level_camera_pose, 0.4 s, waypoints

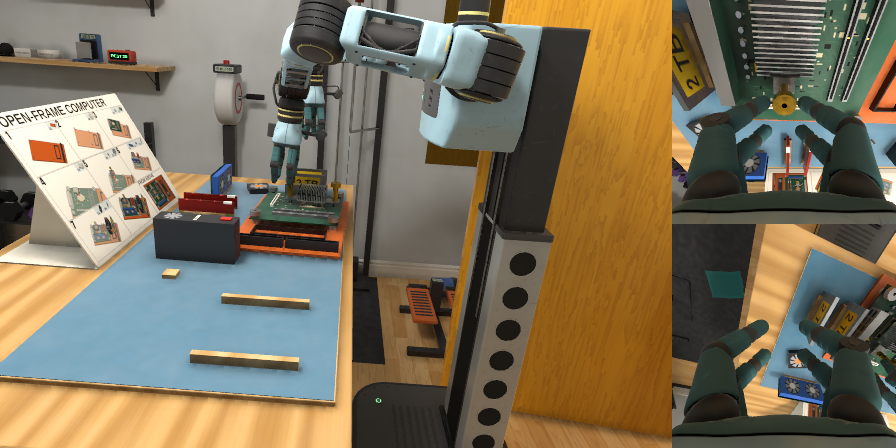R -61 228 1355, 0 100 -1, 31 -1 -95, 30, tips 19 -23 131, 19 23 131, -19 23 131, -19 -23 131. L -110 295 1102, -9 100 0, -5 0 -100, 28, tips 18 22 131, 19 -22 131, -19 -22 131, -19 21 131. Base. Camera 396, 2 35 94, 100 -6 0
R485557589500600499531499405030t500500500i500500500m500500500r500500500 L472574525491600500495500400028t500500500i500500500m500500500r500500500 B500500500

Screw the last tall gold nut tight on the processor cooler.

Ri500500499 L475574521496600492588500452028i500501500
